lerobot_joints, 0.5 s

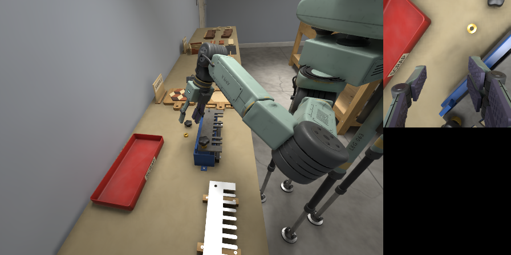R joints -41 101 65 127 87 94 -5, 623 -173 160, 35 -13 -93, -93 -15 -33, 54. Torso joints 618. Base. Camera 776 344 565, -22 -73 -65, -93 36 -8
{"j1.pos": -41.4, "j2.pos": 100.6, "j3.pos": 65.4, "j4.pos": 127.2, "j5.pos": 86.6, "j6.pos": 94.3, "j7.pos": -5.0, "grip.pos": 45, "t1.pos": 618.0, "forward.pos": 0.0, "left.pos": 0.0, "turn_left.pos": 0.0}

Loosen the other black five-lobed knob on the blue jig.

{"j1.pos": -50.4, "j2.pos": 105.2, "j3.pos": 67.3, "j4.pos": 117.8, "j5.pos": 67.5, "j6.pos": 100.6, "j7.pos": 11.6, "grip.pos": 45, "t1.pos": 617.9, "forward.pos": 0.0, "left.pos": 0.0, "turn_left.pos": 0.0}
